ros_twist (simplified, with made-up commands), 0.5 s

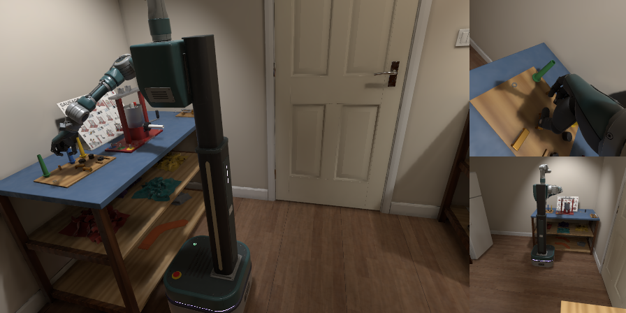R 596 84 850, 0 -1 -100, 96 28 0, 14, tips 18 27 106, 18 68 108, 6 43 74, -10 40 66, -21 39 59. Base. Camera -514 967 1349, 29 -86 -43, -96 -29 -7

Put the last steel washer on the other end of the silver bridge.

twist: {linear: {x: 0.025, y: 0.152, z: -0.096}, angular: {x: 0.00, y: 0.00, z: 0.12}}
gripper: {position: 0.014}
thumb: {thumb_x: 0.000, thumb_y: 0.000, thumb_z: 0.000}
index: {index_x: 0.000, index_y: 0.000, index_z: 0.000}
middle: {middle_x: 0.000, middle_y: 0.000, middle_z: 0.000}
ring: {ring_x: 0.000, ring_y: 0.000, ring_z: 0.000}
little: {little_x: 0.000, little_y: 0.000, little_z: 0.000}
cmd_vel: {linear: {x: 0.000, y: 0.000}, angular: {z: 0.000}}
